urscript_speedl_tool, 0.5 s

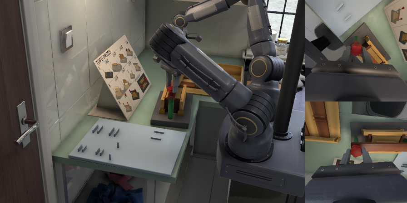R 137 621 1618, 0 100 0, -7 0 -100, 35. L 97 621 1376, -1 100 0, -54 0 84, 34. Base. Camera 1598, 1 45 89, 100 -3 0

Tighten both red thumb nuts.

speedl(in_tool([0.000, 0.000, 0.000, 0.00, 0.00, 1.87]), a=5) # right
rq_move(187) # right
speedl(in_tool([0.001, 0.000, 0.001, 0.01, 0.01, 1.82]), a=5) # left
rq_move(186) # left
set_base([0.000, 0.000, 0.000])
